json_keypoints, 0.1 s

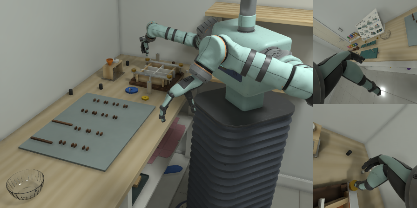R 106 -796 116, 0 -1 -100, -4 -100 1, 39, tips 13 13 104, 20 65 105, 5 66 105. L 484 314 361, 0 0 -100, -100 0 0, 81, tips 13 10 103, 18 -89 104, 3 -90 105. Base. Camera 886 1017 828, -38 -79 -48, -91 42 2
{"right": {"points": [106.6, -794.9, 235.7, 107.6, -765.9, 115.5, 105.0, -825.3, 115.8], "thumb": [12.7, 13.4, 104.4], "index": [19.8, 65.0, 105.0], "middle": [5.2, 65.8, 105.1]}, "left": {"points": [484.2, 314.3, 481.3, 433.8, 314.2, 361.4, 534.4, 314.3, 361.3], "thumb": [12.7, 10.3, 103.3], "index": [17.8, -89.0, 104.3], "middle": [3.4, -89.5, 105.3]}, "base": [0.0, 0.0, 0.000]}

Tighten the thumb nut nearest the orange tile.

{"right": {"points": [103.0, -783.1, 234.9, 100.3, -752.8, 115.1, 104.6, -812.6, 114.8], "thumb": [12.8, 12.9, 104.4], "index": [19.8, 65.3, 105.0], "middle": [5.2, 65.9, 105.0]}, "left": {"points": [483.9, 314.4, 481.3, 433.5, 314.5, 361.4, 534.1, 314.6, 361.3]}, "base": [0.0, 0.1, 0.000]}
